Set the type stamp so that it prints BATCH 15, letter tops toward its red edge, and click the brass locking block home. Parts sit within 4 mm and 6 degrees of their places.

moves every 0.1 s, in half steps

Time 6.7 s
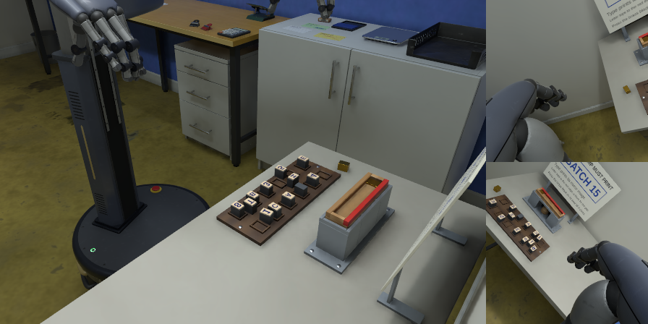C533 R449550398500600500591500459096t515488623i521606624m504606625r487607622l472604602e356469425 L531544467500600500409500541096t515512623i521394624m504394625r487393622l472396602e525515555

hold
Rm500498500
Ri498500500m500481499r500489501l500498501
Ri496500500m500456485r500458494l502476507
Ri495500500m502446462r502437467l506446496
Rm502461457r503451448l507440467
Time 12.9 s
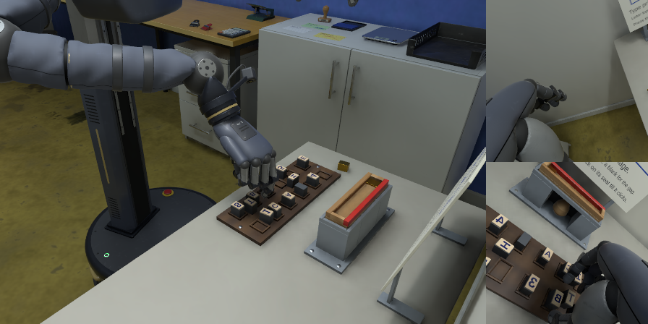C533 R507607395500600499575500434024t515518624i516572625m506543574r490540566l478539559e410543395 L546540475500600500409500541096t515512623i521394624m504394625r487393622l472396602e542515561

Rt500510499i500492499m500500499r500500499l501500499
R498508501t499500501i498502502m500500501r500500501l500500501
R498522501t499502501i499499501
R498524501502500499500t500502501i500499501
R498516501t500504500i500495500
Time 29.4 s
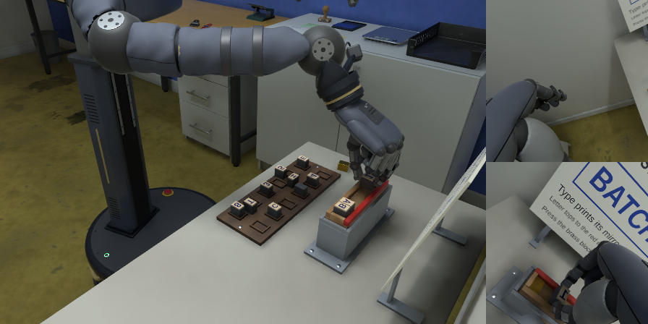C533 R554593383500600500582500443009t515530624i515562626m506545563r490543556l478542551e453544405 L546540475500600500409500541096t515512623i521394624m504394625r487393622l472396602e542515561

R500516500
R500512500
R501506502
R498504501
hold
hold
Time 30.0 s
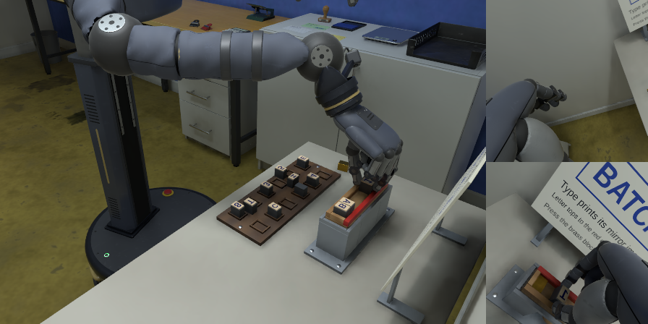C533 R554595383500600499582499443009t515530624i515562626m506545563r490543556l478542551e453545405 L546540475500600500409500541096t515512623i521394624m504394625r487393622l472396602e542515561

R501504502t501508498i501493498
Rt500501500i500500501
Rt500499500i500502500
R501502502t500497500i500503500
R500498500t500496499i499504499
R500490500t501493500i500509500m500500502r500499502l500499501
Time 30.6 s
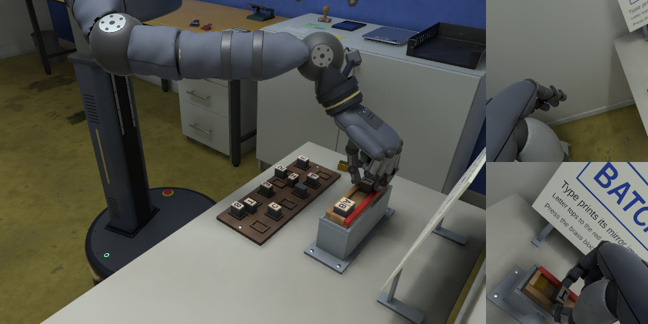C533 R554595383500600500582500443014t514526624i515565626m506545563r490543556l478542551e453545406 L546540475500600500409500541096t515512623i521394624m504394625r487393622l472396602e542515561

R496474500i500509500m500497504r500497503l501498505
R488464503t500497500i500505500m500500505r500499505l500499503
R459468506500502500500m500500506r500499503l501498503
R430482510500504500500m500500506r500500502l501498503
R410500512503506501500m500500505r500500502
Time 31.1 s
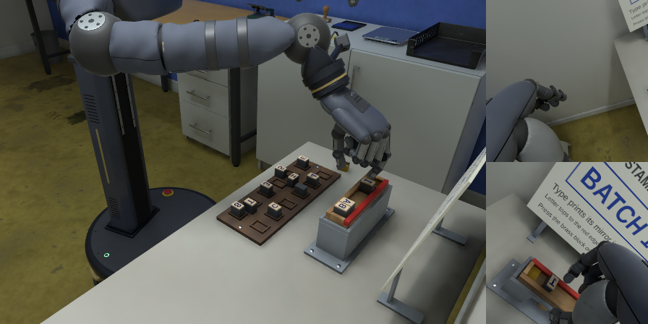C533 R546588384500600499582499442022t515521624i515573626m506544571r490541561l479539556e445544401 L546540475500600500409500541096t515512623i521394624m504394625r487393622l472396602e542515561

R403512512503506501500m500500502r500500502e407498469
R404524514500506500500m500500502r500500502l500500502e407494474
R407532515500504500500r500500502
R408536514503504501500r500500502
R412538513503506501500r500500502l500501501
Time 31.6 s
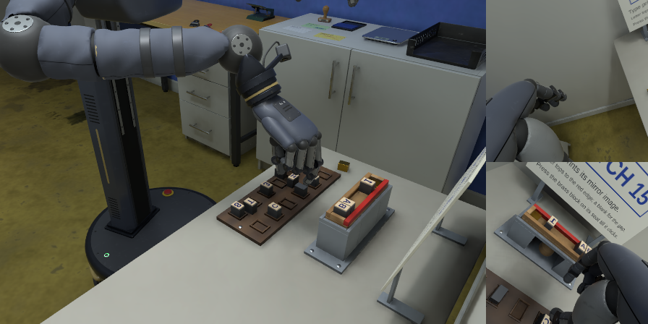C533 R523594387501600500579499439022t515521624i515573626m506543574r490541564l479538559e420543394 L546540475500600500409500541096t515512623i521394624m504394625r487393622l472396602e542515561

R418544512501506502500
R427548513501504502500
R451546507500504500500
R477540503500506500500
R494524500
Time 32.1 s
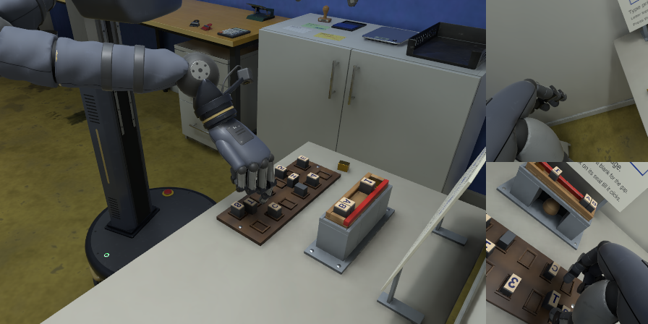C533 R505606390500600500575500434022t515521624i515573626m506543574r490541565l478539559e407542394 L546540475500600500409500541096t515512623i521394624m504394625r487393622l472396602e542515561

hold
hold
hold
R501510502t500504500i500494500
R501520502500498500500
